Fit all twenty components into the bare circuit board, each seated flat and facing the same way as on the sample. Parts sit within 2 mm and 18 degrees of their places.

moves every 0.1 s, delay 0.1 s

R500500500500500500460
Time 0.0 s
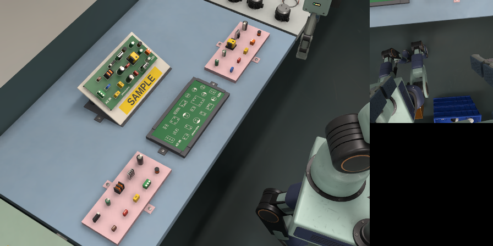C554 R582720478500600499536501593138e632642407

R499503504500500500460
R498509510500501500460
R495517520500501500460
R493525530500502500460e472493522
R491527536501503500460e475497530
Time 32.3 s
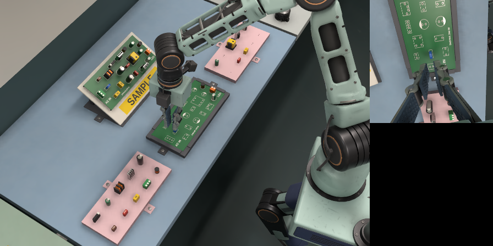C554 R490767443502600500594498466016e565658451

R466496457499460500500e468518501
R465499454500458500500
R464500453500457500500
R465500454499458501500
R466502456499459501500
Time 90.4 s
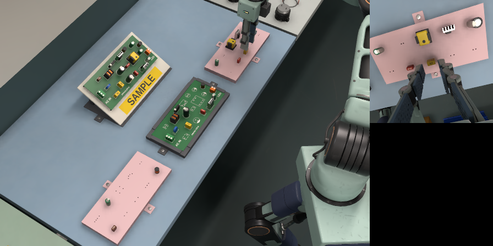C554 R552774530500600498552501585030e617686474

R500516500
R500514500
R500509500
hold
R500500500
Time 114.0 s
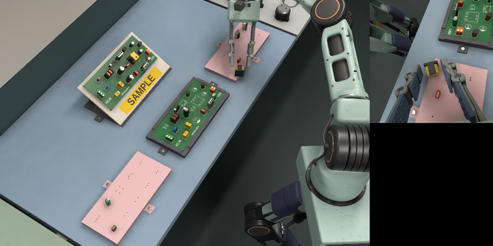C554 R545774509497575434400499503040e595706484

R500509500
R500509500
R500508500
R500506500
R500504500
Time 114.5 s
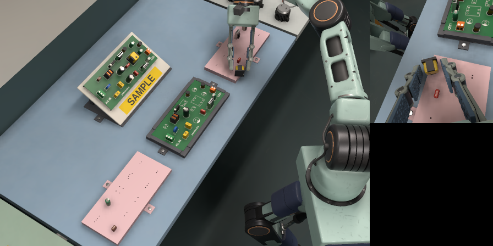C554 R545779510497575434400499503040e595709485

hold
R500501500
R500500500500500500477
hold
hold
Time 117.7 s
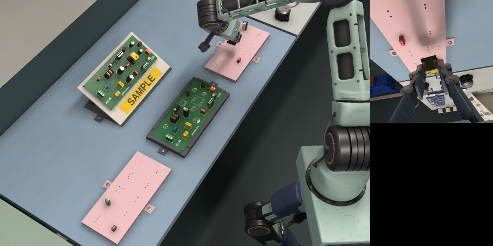C554 R539769532534575557412504548025e586671467

R499506507512504496500e487519511
R499507505509503497500e490516509
R499507502e495513508
R499507501e501510507
R500506500501500500500e502507504
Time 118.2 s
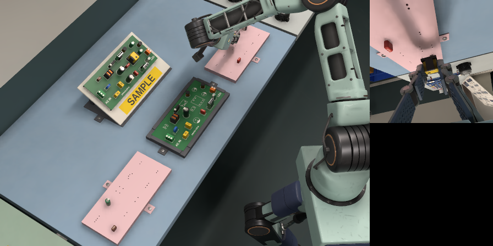C554 R538772534540565564415501552025e582679472

R501505500
R501503500
R500502500
hold
hold
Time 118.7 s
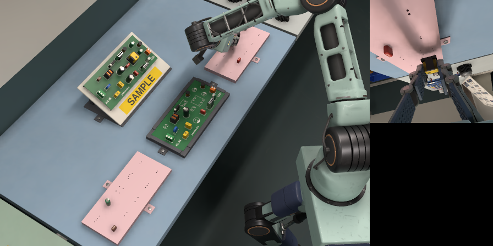C554 R538774534540564565415501552025e582680473

hold
R501502500500500499500
R501505500
R500506500501500499500
R500506500
R500506500500500500500
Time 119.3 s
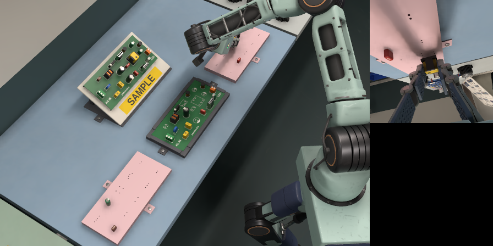C554 R539776534541563566415501552025e580682474

R500505500
R500504500
R500503500
hold
hold
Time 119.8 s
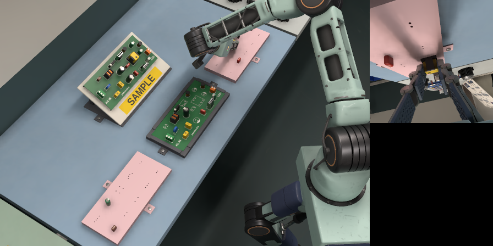C554 R538778534541564565415501552025e580683474

hold
R500500500500500500510
R500500500500500500509
hold
hold
hold
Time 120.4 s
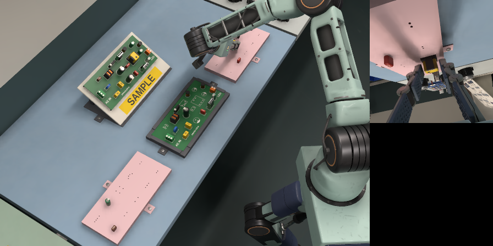C554 R538778534541564565415501552034e580683474

hold
R500499500
R500497500
R501494500
R501493500499500500504
R500492501497500502500
R500491501494500504500
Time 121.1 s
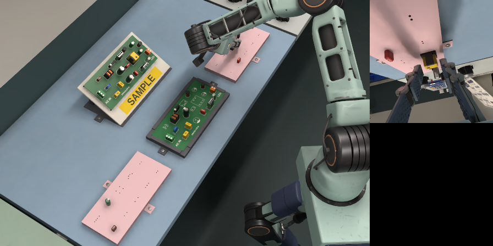C554 R539775535540565564415501552038e582681473

R500491500490500506500
R501492501487500508500
R501494502484500510500
R501496502483500511500
R501498502482500512500
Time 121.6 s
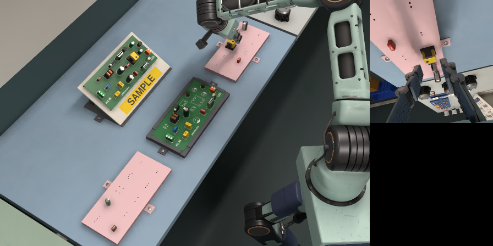C554 R539772535529585545415501552038e594679473

R501498503481500512500
R502498503481500512500
R502499503482500511500
R502500503484500510500
R501501502486499509500
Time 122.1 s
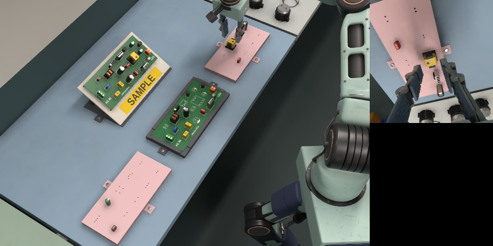C554 R540771536508599512415501552038e604687477

R501502501489500507500
R501502501492500505500
R500502500
R500502500
R500501500500500500500
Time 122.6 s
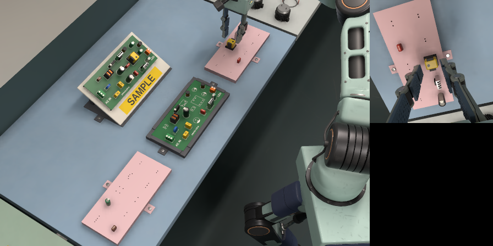C554 R540772537500600500414500551038e606693480

R500501500
hold
hold
hold
R499506500
R499512500
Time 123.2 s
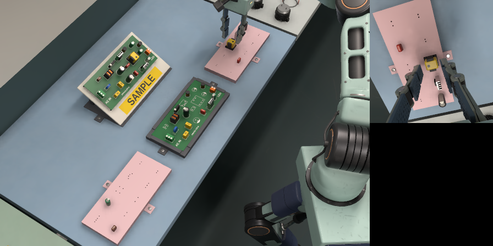C554 R540772537500600499414500551038e606694480

R499514500
R500512500
R500509500
R500506500500501500500
hold
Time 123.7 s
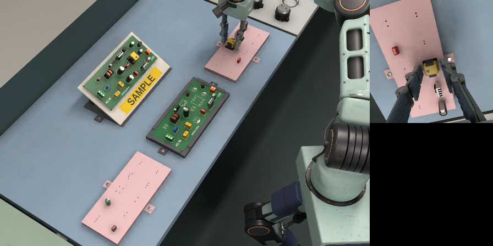C554 R540778537500600499414500551038e606696481

hold
hold
R501500500500500500479
hold
hold
hold
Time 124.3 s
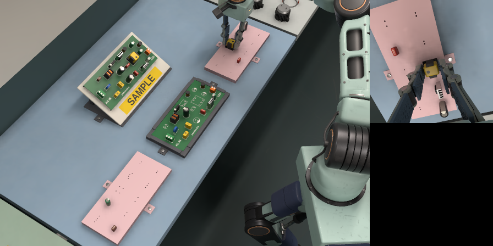C554 R540779537500600499415500552026e606696481

hold
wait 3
R499495500
R499489500
R499482499
R499477496
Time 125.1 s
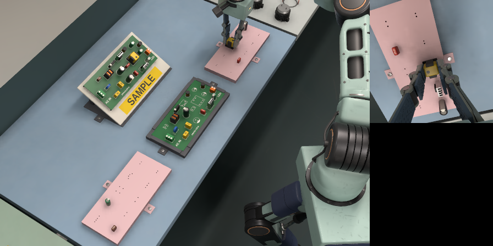C554 R540776537500600499415500552025e605694480

R495475488
R490476479
R484480468
R480485459
R477492452
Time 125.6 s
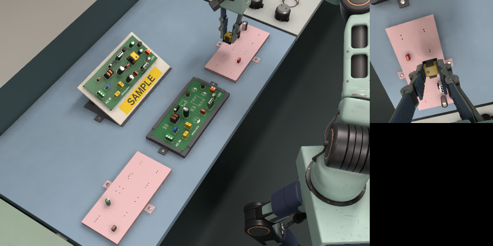C554 R534763525500600500415500552025e606685476

R475498450
R475500449
R475500449
R476500449
R475501448
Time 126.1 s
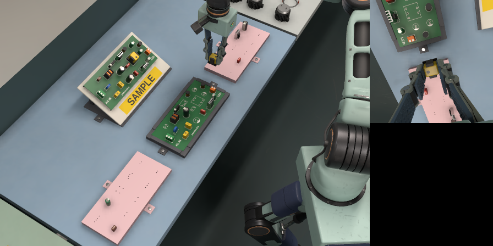C554 R521762498500600500415500552025e602677472

R478503455
R481506462
R488510476
R494513487
R498514496
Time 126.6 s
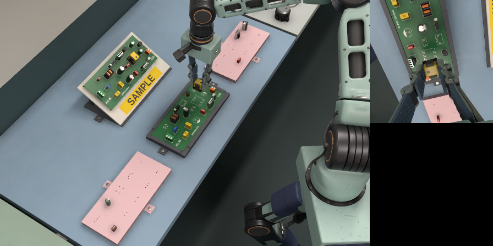C554 R511766478501600500415501552025e595675471

R500514499
R500512500
R500510500
R500506500
hold
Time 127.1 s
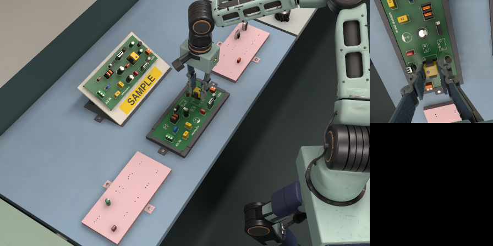C554 R511773477500600500415501552025e594677472

R500500500
hold
hold
R500505500
R501509500
R500510500
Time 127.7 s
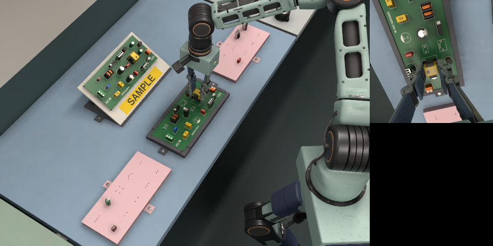C554 R511775477501600500415501552025e594678473

R500508500
R500507500
R500505500
R500503500
hold
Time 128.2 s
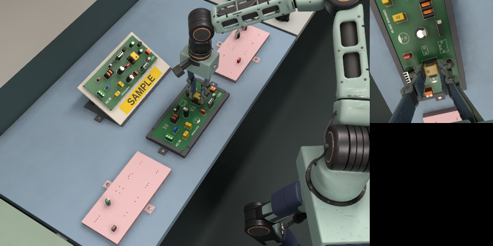C554 R511778478500600500415501552025e593679473

hold
R500503500500500500510
R500503500500500500505
hold
hold
hold
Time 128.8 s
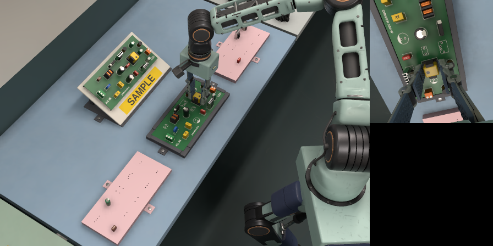C554 R511778477501600500415501552030e593679474

hold
R500495500
R500489500
R501483501
R501480502500500500495
R504479508
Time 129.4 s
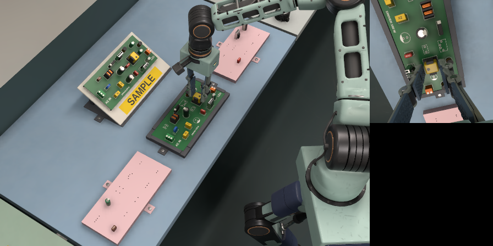C554 R511773478500600500415500552030e595676472

R508481516
R514488528
R519494537
R523498546
R525500551
